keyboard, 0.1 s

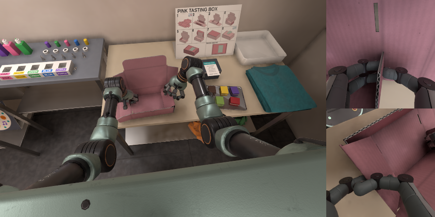R 31 682 468, -40 92 -6, -87 -36 33, 14, tips 0 -32 130, 12 -22 98, -12 19 151. L -191 737 467, 9 96 25, -99 11 -9, 0, tips 0 10 127, 12 -5 129, -12 -5 130. Base. Camera 747, 0 87 49, 100 0 0

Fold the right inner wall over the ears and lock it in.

R> a1 f1 w1 i1 q3 x14 middle 0 -1 0
